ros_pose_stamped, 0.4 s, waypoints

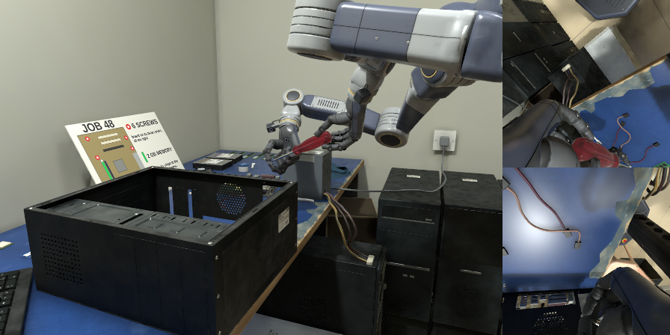R 502 -317 161, 50 83 -24, -52 6 -85, 0, tips 18 37 106, 19 53 108, 7 44 68, -10 42 60, -22 41 54. L 353 -261 243, 83 -34 -45, 53 22 82, 22, tips 15 -30 124, 21 -65 124, 3 -68 125, -12 -58 120, -28 -65 109. Base. Camera 341 743 411, 19 -95 -24, -98 -19 -2
right_pose: {position: {x: 0.5016, y: -0.3173, z: 0.1609}, orientation: {x: -0.684, y: 0.389, z: -0.012, w: 0.617}}
right_gripper: {position: 0.0000}
right_thumb: {thumb_x: 0.0177, thumb_y: 0.0366, thumb_z: 0.1064}
right_index: {index_x: 0.0194, index_y: 0.0533, index_z: 0.1078}
right_middle: {middle_x: 0.0065, middle_y: 0.0438, middle_z: 0.0675}
right_ring: {ring_x: -0.0098, ring_y: 0.0416, ring_z: 0.0598}
right_little: {little_x: -0.0216, little_y: 0.0408, little_z: 0.0543}
left_pose: {position: {x: 0.3531, y: -0.2612, z: 0.2432}, orientation: {x: 0.594, y: 0.610, z: 0.197, w: 0.486}}
left_gripper: {position: 0.0216}
left_thumb: {thumb_x: 0.0152, thumb_y: -0.0298, thumb_z: 0.1239}
left_index: {index_x: 0.0215, index_y: -0.0652, index_z: 0.1244}
left_middle: {middle_x: 0.0028, middle_y: -0.0676, middle_z: 0.1248}
left_ring: {ring_x: -0.0121, ring_y: -0.0581, ring_z: 0.1198}
left_little: {little_x: -0.0279, little_y: -0.0650, little_z: 0.1089}
base: {forward: 0.0000, left: 0.0000, turn_left: 0.000}

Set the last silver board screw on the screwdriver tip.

right_pose: {position: {x: 0.5017, y: -0.3172, z: 0.1608}, orientation: {x: -0.684, y: 0.388, z: -0.012, w: 0.617}}
right_thumb: {thumb_x: 0.0178, thumb_y: 0.0391, thumb_z: 0.1054}
right_index: {index_x: 0.0199, index_y: 0.0503, index_z: 0.1058}
right_middle: {middle_x: 0.0065, middle_y: 0.0438, middle_z: 0.0673}
right_ring: {ring_x: -0.0099, ring_y: 0.0417, ring_z: 0.0598}
right_little: {little_x: -0.0214, little_y: 0.0408, little_z: 0.0536}
left_pose: {position: {x: 0.3557, y: -0.2626, z: 0.2425}, orientation: {x: 0.594, y: 0.610, z: 0.197, w: 0.486}}
left_gripper: {position: 0.0067}
left_thumb: {thumb_x: 0.0187, thumb_y: -0.0667, thumb_z: 0.1069}
left_index: {index_x: 0.0203, index_y: -0.0460, index_z: 0.1165}
left_middle: {middle_x: 0.0046, middle_y: -0.0496, middle_z: 0.1162}
left_ring: {ring_x: -0.0121, ring_y: -0.0580, ring_z: 0.1198}
left_little: {little_x: -0.0278, little_y: -0.0656, little_z: 0.1089}
